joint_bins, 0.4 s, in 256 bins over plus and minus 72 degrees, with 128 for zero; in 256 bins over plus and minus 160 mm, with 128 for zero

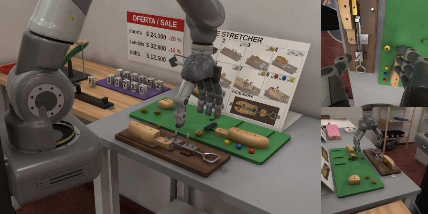R joints 8 19 13 116 -22 59 -22, 502 20 102, -8 -2 -100, 96 26 -9, 119, tips 0 -73 176, 30 70 178, 0 70 178, -30 71 178. Torso joints 744. Camera -159 -745 547, 53 75 -39, 82 -57 1

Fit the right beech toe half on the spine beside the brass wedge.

125 139 113 110 135 136 178 201 128 128 128 128 128 128 128 128 128 128 128 128 128
